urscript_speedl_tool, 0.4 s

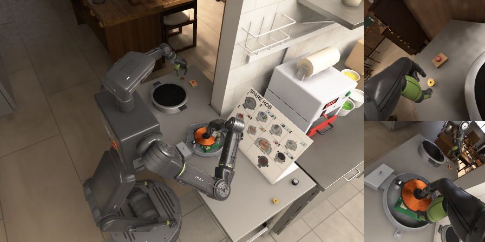R 188 1113 842, -5 100 0, -51 -2 86, 38, tips 15 20 125, 24 74 126, 7 73 125, -10 40 62, -22 40 57. L 21 1149 1389, 0 100 -3, -96 -1 -28, 21, tips 15 -21 124, 15 -71 125, 6 -43 74, -10 -40 66, -22 -39 59. Base. Camera 1205, 2 76 65, 100 -2 0

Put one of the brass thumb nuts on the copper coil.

speedl(in_tool([-0.013, -0.229, -0.045, -0.01, -0.03, 0.40]), a=5) # right
rq_move(152) # right
set_thumb([0.000, 0.000, 0.000]) # right
set_index([0.000, 0.001, -0.002]) # right
set_middle([0.000, 0.000, 0.000]) # right
set_ring([0.000, 0.002, 0.006]) # right
set_little([-0.001, 0.001, 0.003]) # right
speedl(in_tool([-0.005, -0.022, 0.035, -0.01, -0.02, 0.00]), a=5) # left
rq_move(194) # left
set_thumb([0.000, 0.000, -0.001]) # left
set_index([0.000, -0.002, -0.001]) # left
set_middle([0.000, 0.000, -0.001]) # left
set_ring([0.000, 0.000, 0.003]) # left
set_little([-0.001, -0.002, 0.001]) # left
set_base([0.000, 0.000, 0.000])
